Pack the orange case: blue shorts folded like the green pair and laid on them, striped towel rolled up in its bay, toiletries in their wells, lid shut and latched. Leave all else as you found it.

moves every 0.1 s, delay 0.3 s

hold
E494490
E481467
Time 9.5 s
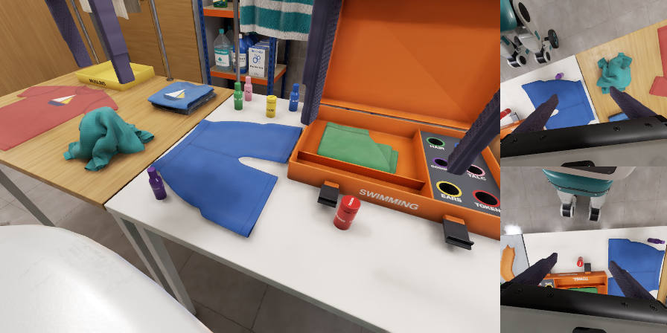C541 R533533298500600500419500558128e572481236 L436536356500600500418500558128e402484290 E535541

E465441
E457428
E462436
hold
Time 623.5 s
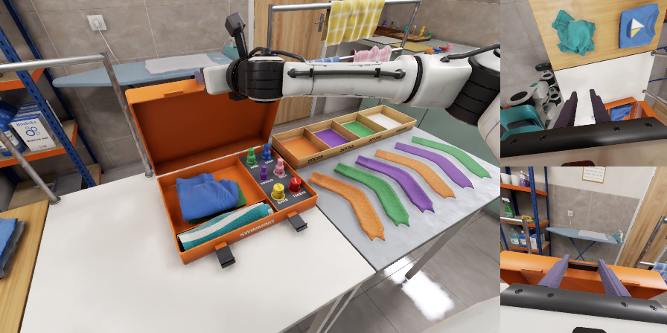C540 R478549398456525586589500545070e581528322 L391565258518596523457486589031e374537177 E476540

R506501488
R505501489
R503500493
hold
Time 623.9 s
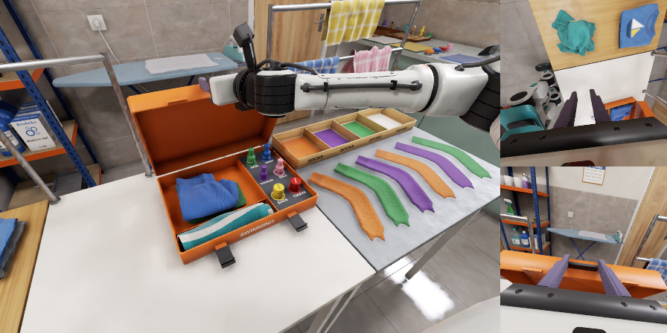C540 R481550393456524587589500545070e585529321 L391565258518596523457486589031e374537177 E476540

hold
R502499494501500500500
R504501490
R506503488e504501498
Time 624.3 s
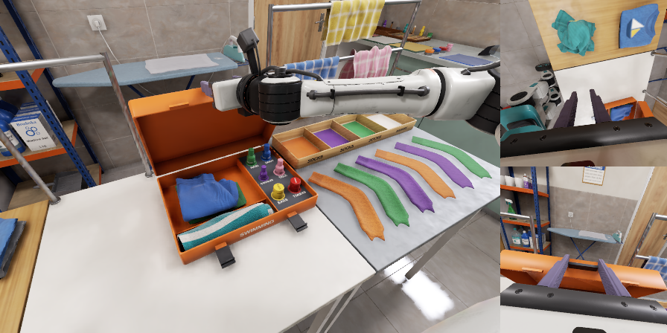C540 R483551390456523587589500545070e587530320 L391565258518596523457486589031e374537177 E476540

R506504486500500500500e507500497
R507506484e507502497 Le500499499
R508507483501500500500e507504497
R509508481501500500500e509505496
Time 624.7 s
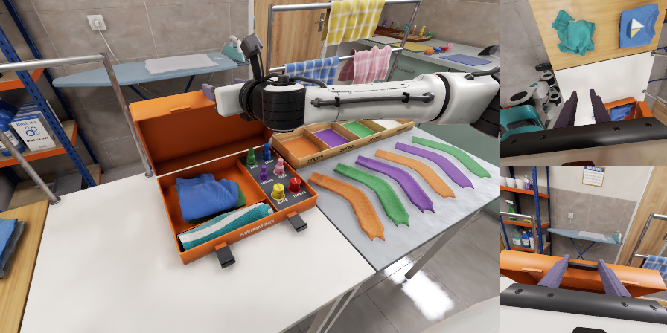C540 R484552387456522587589500545070e588531320 L391565258518596523457486589031e374537177 E476540

R509510480501500500500e508506496 Le500500500
R509511480e509506496
R509512480500500500500e507506497 Le500498499
R509513480500500500500e506508497
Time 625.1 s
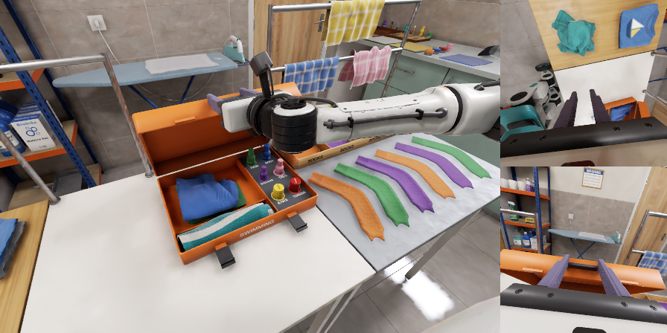C540 R487555381456520587589500545070e592533318 L391565258518596523457486589031e374537177 E476540

R509514480500500500500e506507496
R509516480501500500500e505507498
R509516482e504509497 Le499502502
R508516482e503510497
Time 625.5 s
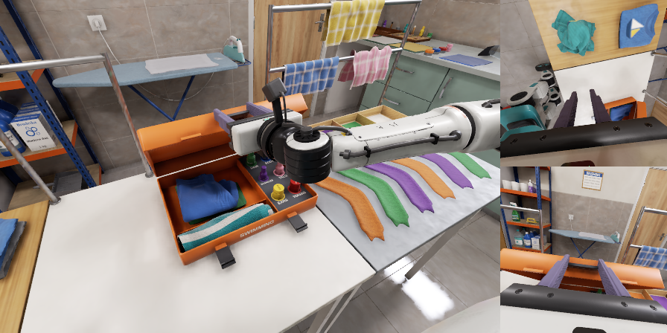C540 R491561373456518588589500545070e596537317 L391565258518596523457486589031e374536176 E476540

R508517482500501500500e502509499
R508518483
R507519483
R507520484500500499500
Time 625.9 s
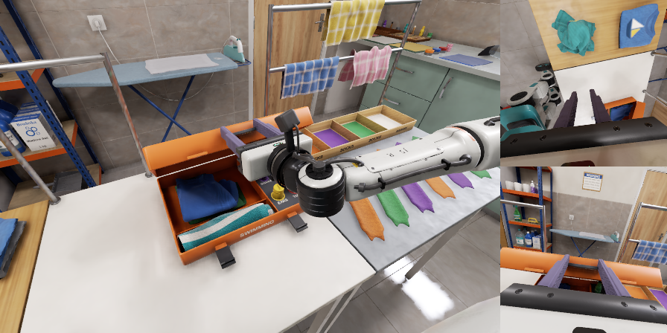C540 R496568364455516588589500545070e598541315 L391565258518596523457486589031e374537177 E476540

R507520485
R507520486
R506520487
R505520487
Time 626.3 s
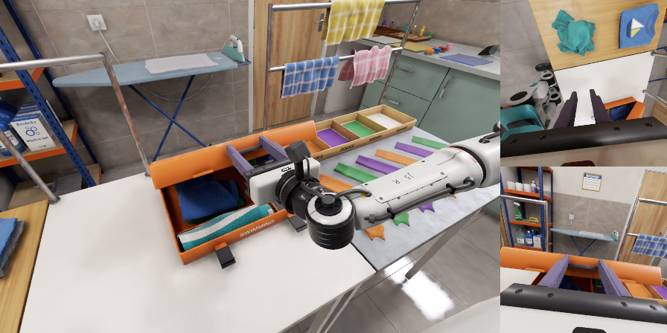C540 R499576358455514588589501545070e600545314 L391564258518596523457486589031e374537177 E476540

R505519489
R504516491
R503514492500501499500
R503512493
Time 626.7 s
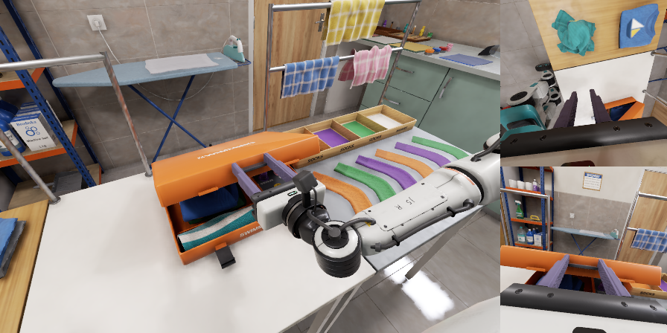C540 R502584352455513588589500545070e600550313 L391564258518596523457486589031e374537177 E476540

R502510494
R501507495
hold
R500501498
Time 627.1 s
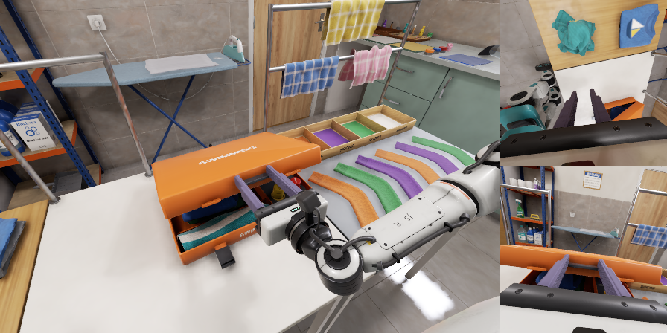C540 R503590349455513588589500545070e600554313 L391564258518596523457486589031e374537177 E476540

hold
R500501498
R501505496
R502509495
R502512494e495505501
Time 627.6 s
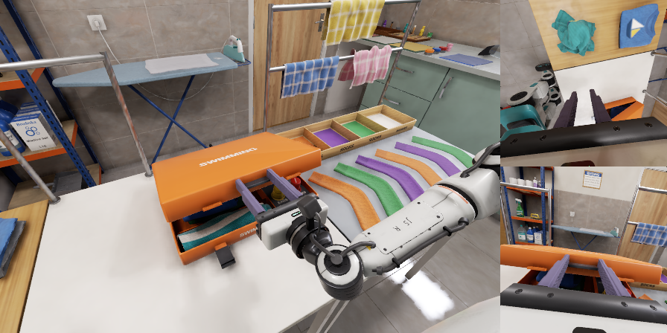C540 R503592349455513588589500545070e599555313 L391564258518596523457486589031e374537177 E476540

R502514493e494505502
R502516493500500499500e494507501
R503518493
R503519493
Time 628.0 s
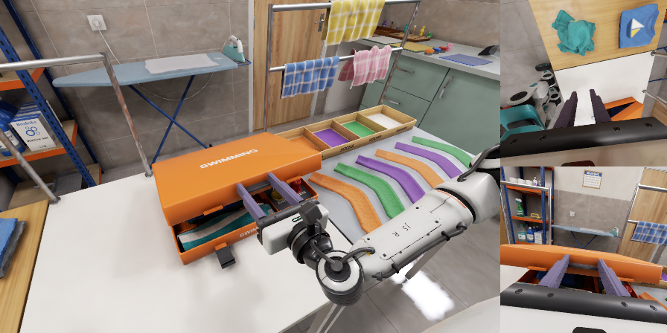C540 R504595348455513588589501545070e599556312 L391565258518596523457486589031e374537177 E476540

R503520493
R502519494
R502519494499501500500
R502518495
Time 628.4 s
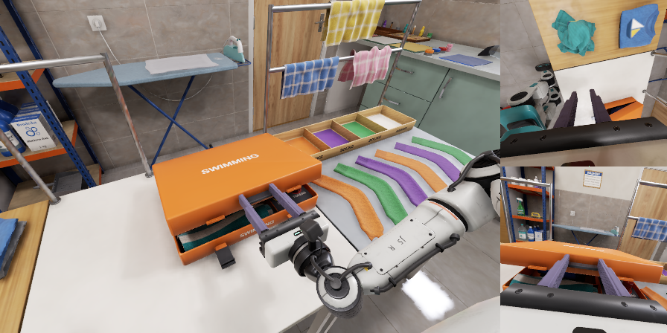C540 R505602346455512588589500546070e597560312 L391565258518596523457486589031e374537177 E476540

R501515495
R501514496
R501513496
R501511496
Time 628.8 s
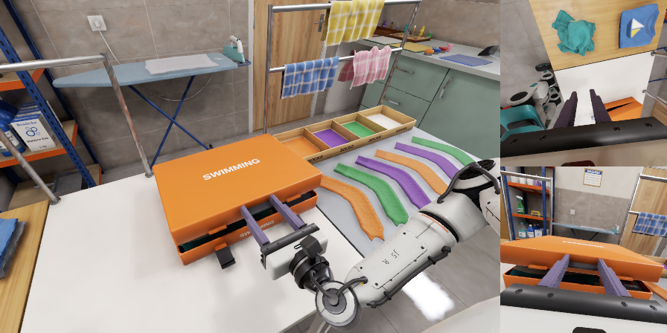C540 R506609344455511588589500545070e596564312 L391565258518596523457486589031e374537177 E476540

R501510496
R501510497
R500509497
R500509497498501498500e494502502
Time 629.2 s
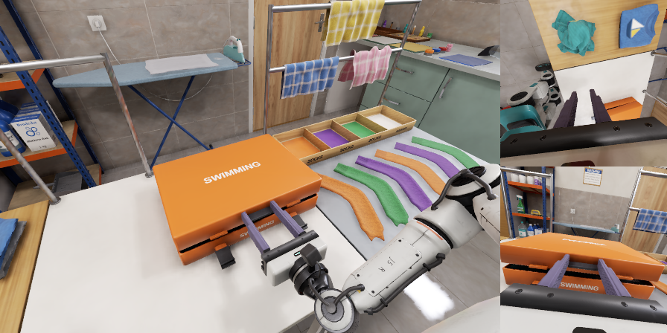C540 R506614343455511588589501545070e594567311 L391565258518596523457486589031e374537177 E476540

R500508497
R500507497
hold
hold
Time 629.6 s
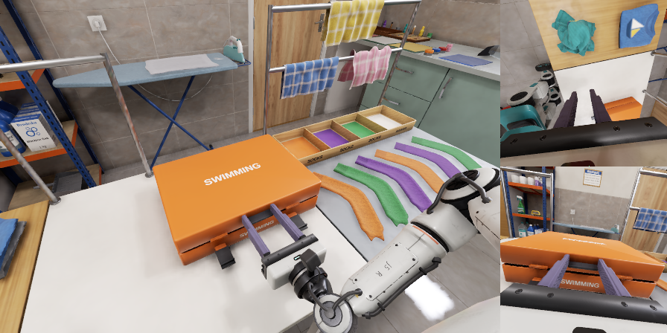C540 R506617343455510589589501545070e593569311 L391565258518596523457486589031e374537177 E476540

hold
R500503498 L509503513501500499496
L519506527501500498500
L522508532501500498495
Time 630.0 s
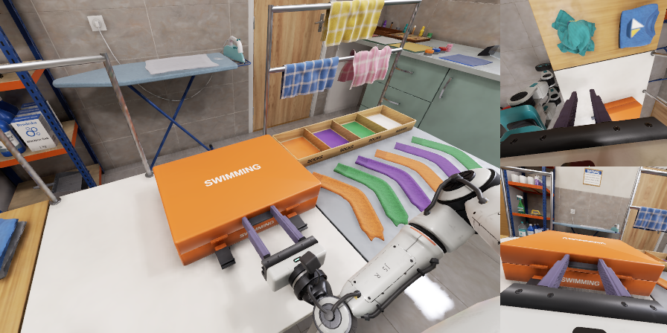C540 R507618343455510589589501545070e593569311 L391565258518596523457486589031e374537177 E476540

L522509532502500498494
L522509531502501497500e496505529
L522508530502501497500e498503529
L522508530503500498500
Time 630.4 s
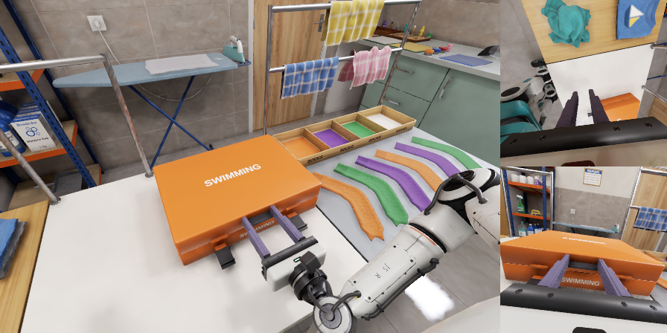C540 R507618343455510589589501545070e593569311 L399568269520595525457486589022e372539186 E476540

L522509530502500498495
L522510529502500498500
L522510530502500498500
L522510529502500498500
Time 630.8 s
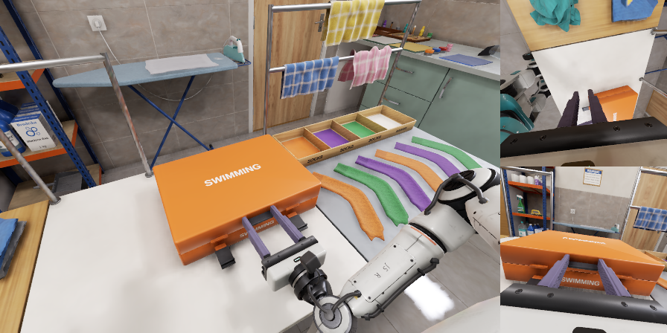C540 R507618343455510589589501545070e593569311 L409572283524593527457485589017e370541200 E476540

L522510528503500497495
L522511528
L522511528502500498500
L524511529502500498500
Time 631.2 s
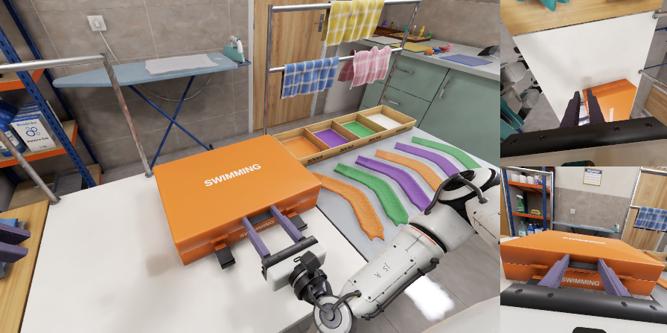C540 R507618343455510589589501545070e593569311 L419576296527592529457485589012e372545214 E476540

L524512529502500498497e510504526
L525512530502500498500
L526513531502500498500
L526514531502500498500
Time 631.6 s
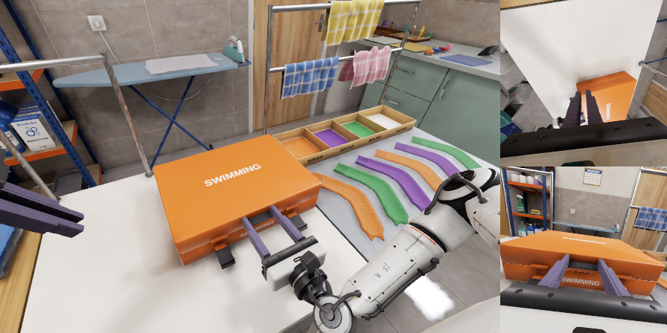C540 R507618343455510589589501545070e593569311 L430582310530590531457484589008e376548226 E476540

L526514531502500498500
L526515530502500498500
L526515530502500498503
L525515528503500498503
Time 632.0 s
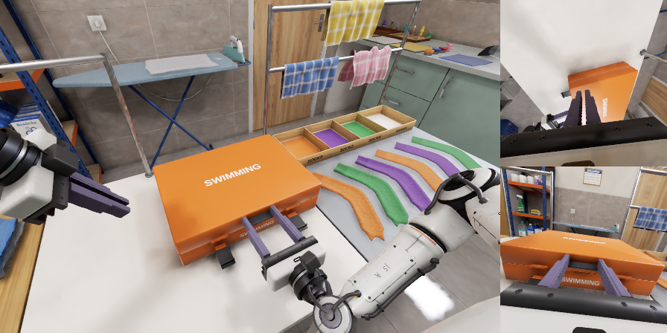C540 R507618343455510589589501545070e593569311 L442588324533589532457484589008e382551239 E476540

L523515526503500498497
L520514523502500498497
L518514520502500498500
L516514517502500498497
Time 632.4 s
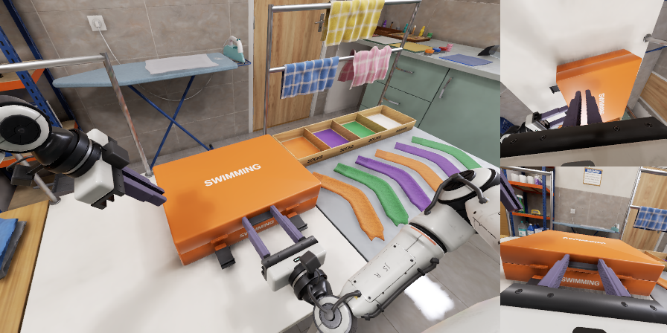C540 R507618343455511589589501545070e593569311 L453595337535587534457483588011e391555250 E476540

L513513513
L510513510501500499497
L509513507
L508513505
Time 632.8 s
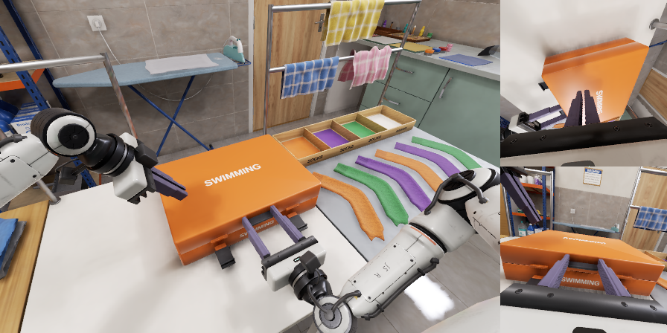C540 R507618343455511589589501545070e593569311 L461601345538585536456483588007e399558256 E476540

L506513505
L504511504
L502509502e502501501
L501507501
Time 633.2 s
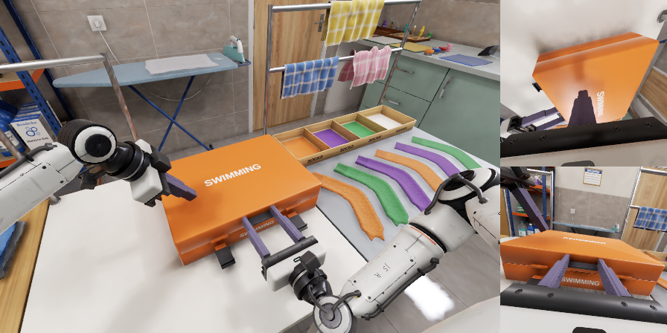C540 R507618343455511589589501545070e593569311 L465607349539585536456482588000e403561259 E476540

L500505501
L500505500
L500503499
L500503499
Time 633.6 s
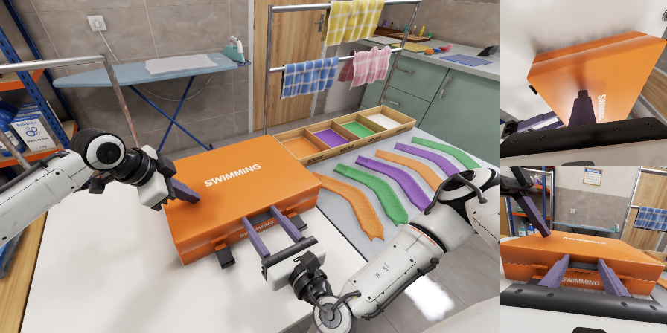C540 R507618343455511589589501545070e593569311 L466611350539585536456482588000e405562259 E476540

hold
hold
L500504499
R500503498499501499510
R500503498499501499505 L500505499
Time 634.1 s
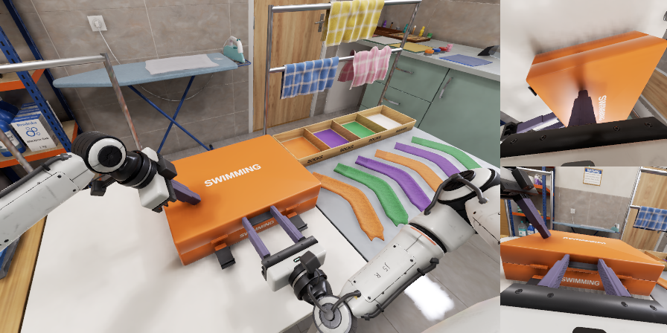C540 R507618343455511589589501545070e593569311 L466612350539585537456482588000e405563259 E476540

R500503498499501498514 L500506499
hold
R500503499499501499500
hold
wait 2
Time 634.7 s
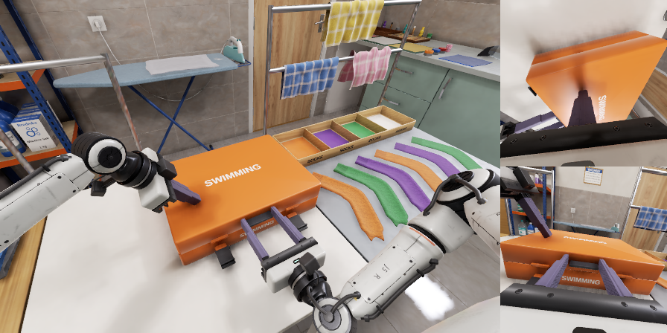C540 R506618342455511589589500545075e592569312 L466612350539584537456482588000e405563259 E476540

hold
R502500497
R505499492
R508499486e509504493
R509498484e512506490
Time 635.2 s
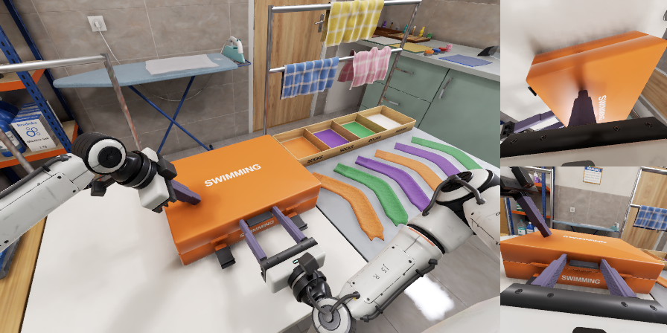C540 R507619342456512589589500545084e592570312 L466612350539584537456482588000e405563259 E476540

R506498490e508504493
hold
hold
hold
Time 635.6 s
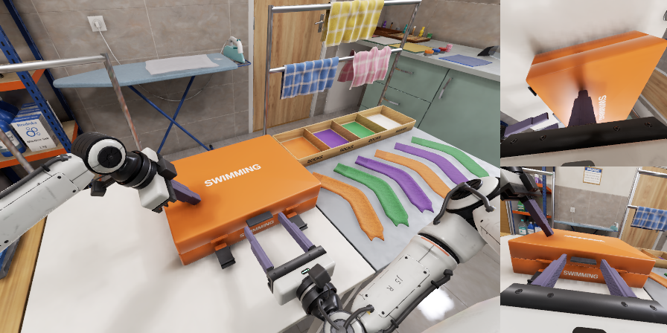C540 R510618336456512589589500545084e596571309 L466612350539584537456482588000e405563259 E476540

hold
hold
R499501500
hold
R500501501
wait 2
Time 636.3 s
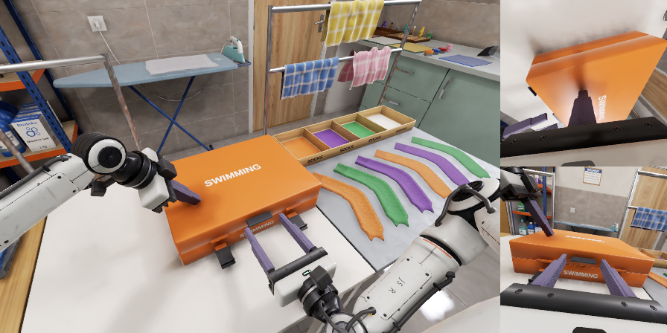C540 R510618336455512589589500545084e596572308 L466612350539584537456482588000e405564259 E476540

hold
R517503500496500498495
R534505499492500496500
R538507498491500496500
R533507499492500496500e537476478
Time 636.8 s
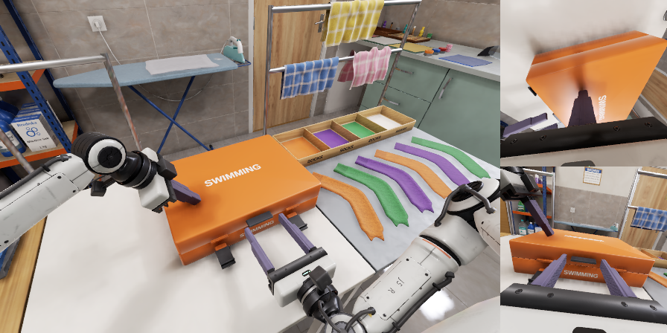C540 R510618336455512589589500545084e596572308 L466612350539584537456482588000e405564259 E476540

R528508501492500495495
R523508502492500495500
R518508504493500497495
R515509505495500498500
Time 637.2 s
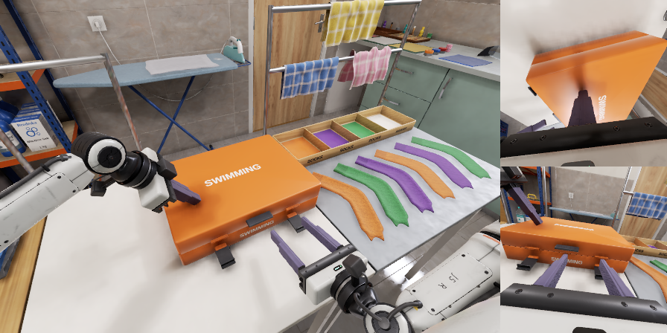C540 R525620335457525586589500545079e612561301 L466612350539584537456482588000e405563259 E476540

R512510505496500498495
R511511505496500498500
R510511504496500498495
R509512503496500498500
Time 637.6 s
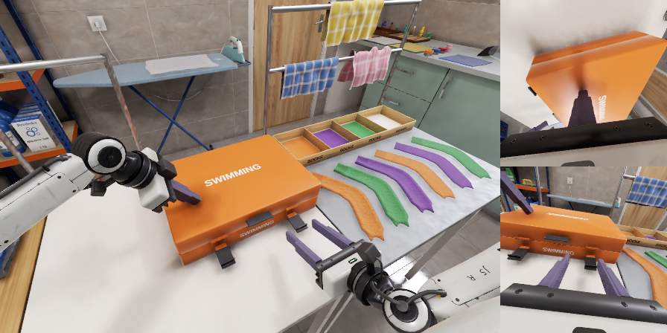C540 R535625337458537583589500545064e620553294 L466612350539584537456482588000e405563259 E476540

R506513502496500498495
R503513502496500498500
R501508501497500498500
hold
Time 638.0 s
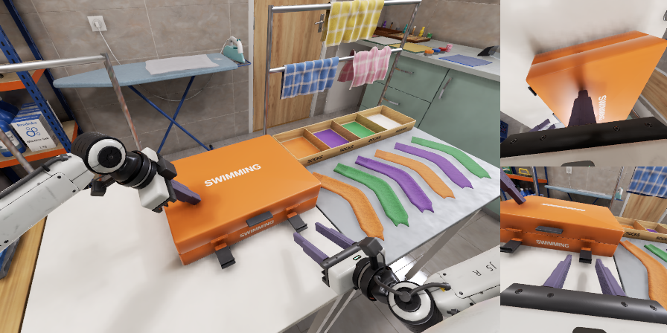C540 R539630338459543580589500545054e622551292 L466612350539584537456482588000e405563259 E476540

hold
R498503505
R496506510500500500495
R496507510
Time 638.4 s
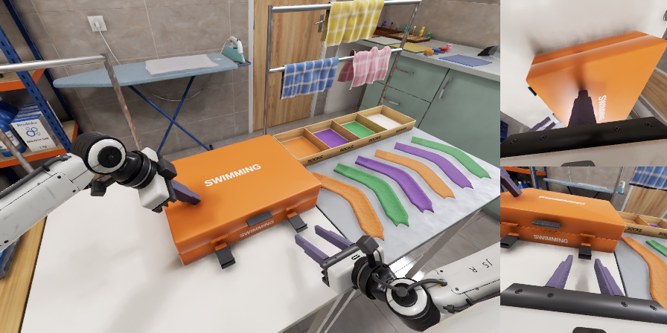C540 R539632338460547579589500545054e622551292 L466612350539584537456482588000e405563259 E476540

R496506509
R496505508
R497504506500500500496
R499503504500500500495
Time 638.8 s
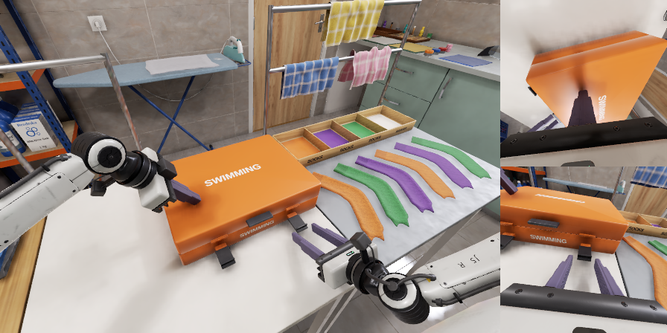C540 R538635342460547579589500545054e620552294 L466612350539584537456482588000e405563259 E476540

R499502503
hold
hold
R500501500500500500497
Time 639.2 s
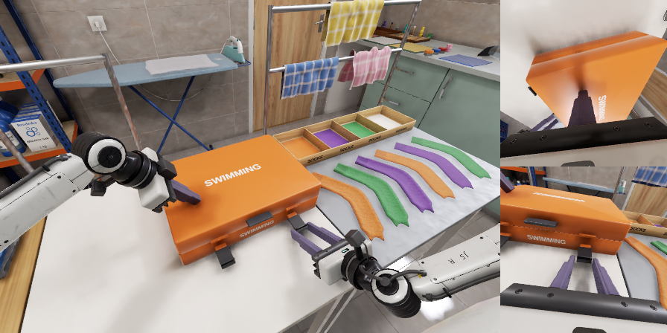C540 R537636344460547579589500545044e618553296 L466612350539584537456482588000e405563259 E476540

hold
hold
R500500500500500500497
hold
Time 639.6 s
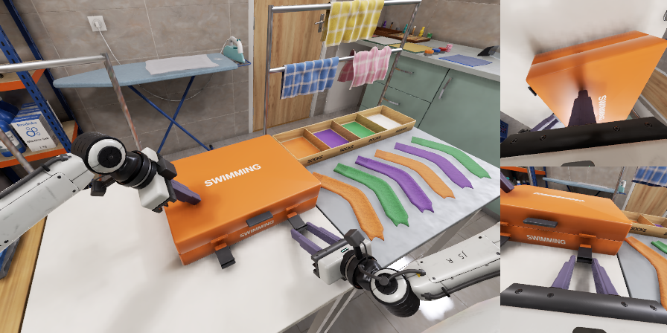C540 R537636344460546579589500545041e618554296 L466612350539584537456482588000e405563259 E476540

R500500500500500500496
hold
R499500500500500500496
hold
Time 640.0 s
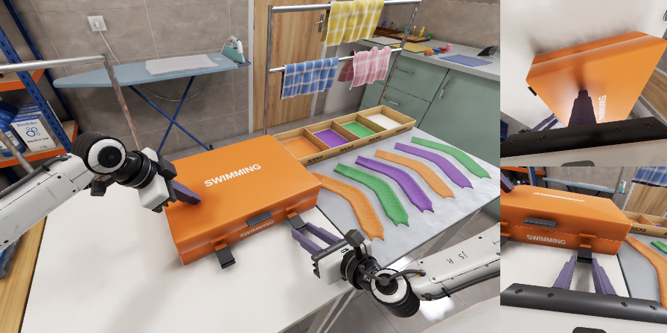C540 R537636344460546579589500545036e618554296 L466612350539584537456482588000e405563259 E476540

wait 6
R499499500499500500500
R499498500498500499500
R499497500498500499500
R499495500498500499500
R499493501497500499500
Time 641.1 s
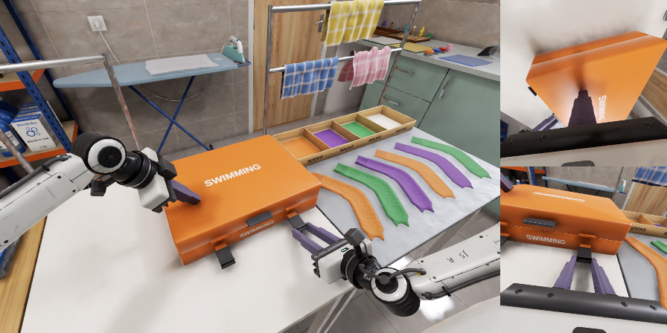C540 R537636344461548579589500545036e618553296 L466612350539584537456482588000e405563259 E476540

R499492502497500499500
R498491503497500499500
R498491504496500498500
R498492504496500498500
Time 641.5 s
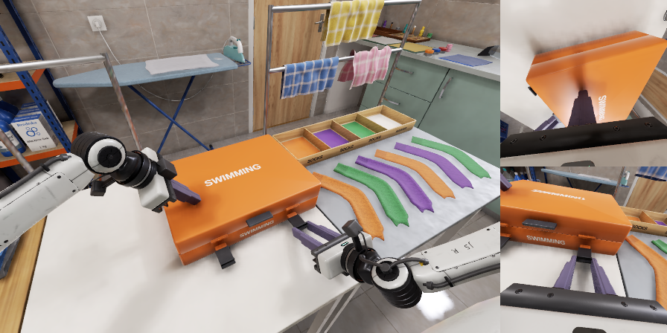C540 R537634344462553576589500545036e620551295 L466612350539584537456482588000e405563259 E476540

R497492505497500499500
R497492506497501498500
R497493506497500498500
R497494507496500499500
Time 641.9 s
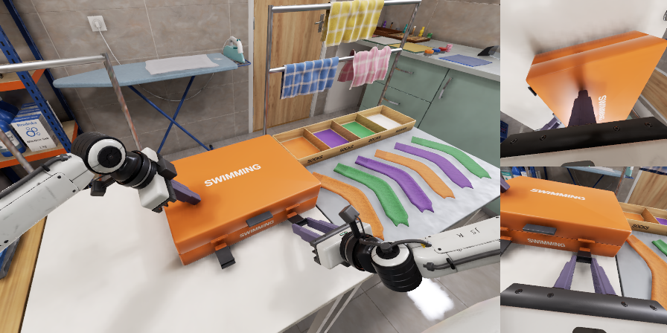C540 R536631345464560572589500545036e622548293 L466612350539584537456482588000e405563259 E476540

R496495507496501498500
R496495508497500498500
R496496507497500499500
R496497507497500499500
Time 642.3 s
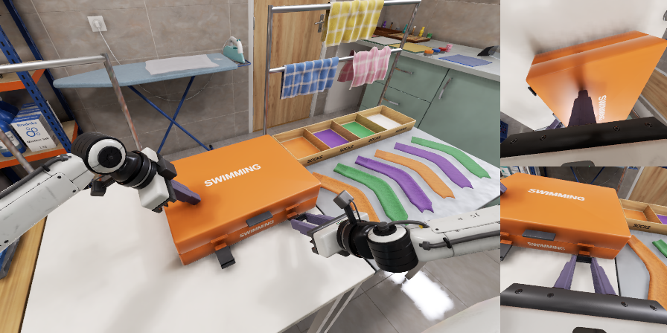C540 R536629347466565568589500545036e622546293 L466612350539584537456481588000e405563259 E476540

R497498507497500498500
R497499506497501499500
R497499506498501499500
R497499505498500499500
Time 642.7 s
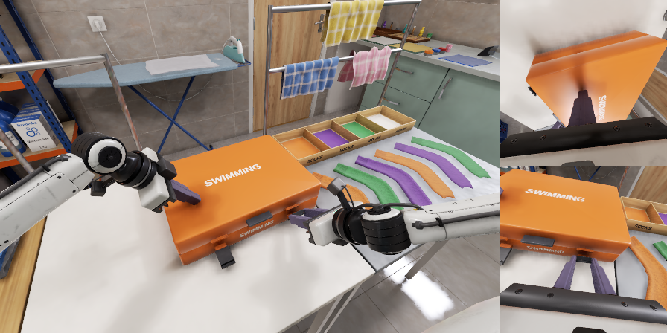C540 R535627349467569564589500545036e622545294 L466612350539584537456481588000e405563259 E476540

R497499505
R497500505499500500500
R498500504
R498500503500500500500
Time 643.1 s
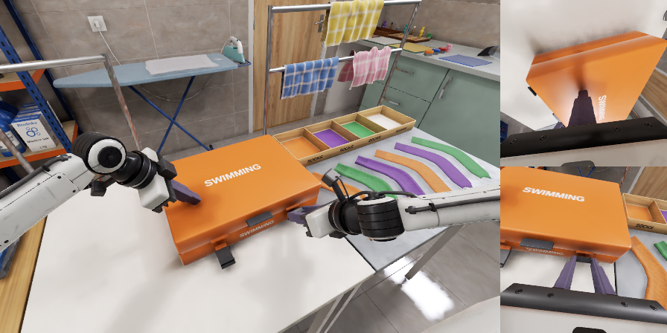C540 R534626350469574560589500545036e621544295 L466612350539584537456481588000e405563259 E476540

R498500503500500500500
hold
R499501502
hold
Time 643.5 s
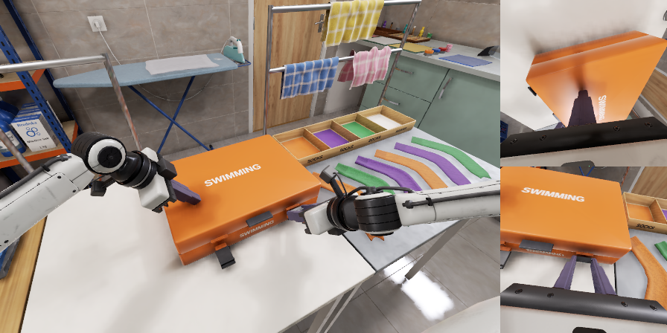C540 R533626351470574559589500545036e620544296 L466612350539584537456481588000e405563259 E476540

hold
R498500503499500500500
R498500504498500499500
R497499504498500499500
R497499504498500499500
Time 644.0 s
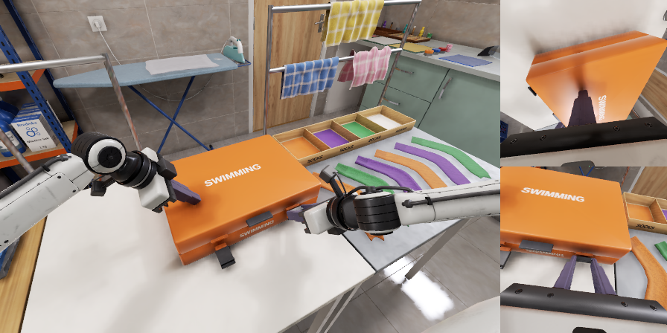C540 R533626351470575559589500545036e620544296 L466612350539584537456481588000e405563259 E476540

R497499505499500499500
R497499505499500500500
R498499504499500499500e495496506
R498499504499500499500
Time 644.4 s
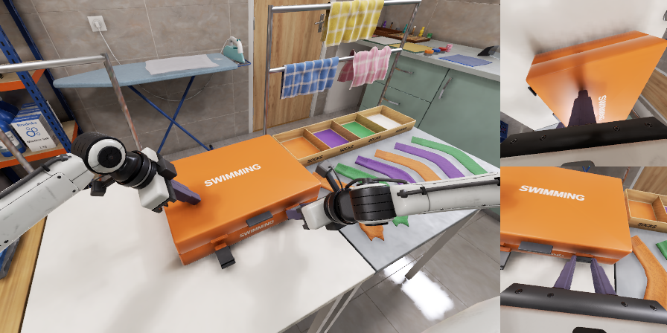C540 R533626352472578556589500545036e619543297 L466612350539584537456481588000e405563259 E476540

R498498504
R498498504500501500500
hold
R498498505500500500500
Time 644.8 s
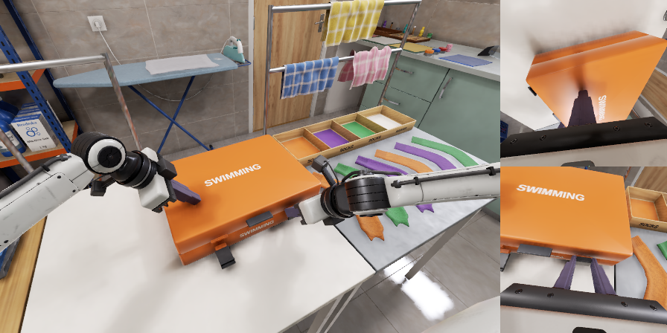C540 R532625353473580553589500546036e617542299 L466612350539584537456482588000e405563259 E476540

hold
hold
R498499504
R499499502502500501510
